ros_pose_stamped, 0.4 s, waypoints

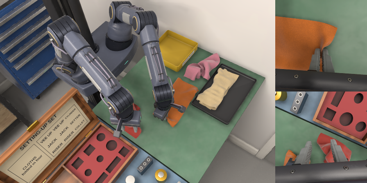R 518 -291 172, 0 0 -100, -87 -50 0, 42. L 554 -96 14, 0 5 -100, 11 -99 -4, 5. Camera 889 -548 1091, -41 38 -83, 78 62 -10
right_pose: {position: {x: 0.5182, y: -0.2915, z: 0.1724}, orientation: {x: -0.866, y: 0.499, z: 0.000, w: 0.001}}
right_gripper: {position: 0.0417}
left_pose: {position: {x: 0.5542, y: -0.0958, z: 0.0140}, orientation: {x: -0.998, y: -0.054, z: -0.001, w: 0.023}}
left_gripper: {position: 0.0050}

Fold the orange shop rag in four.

right_pose: {position: {x: 0.5183, y: -0.2915, z: 0.1724}, orientation: {x: -0.866, y: 0.499, z: 0.000, w: 0.001}}
left_pose: {position: {x: 0.5538, y: -0.0840, z: 0.0349}, orientation: {x: -0.998, y: -0.054, z: -0.001, w: 0.022}}
left_gripper: {position: 0.0000}
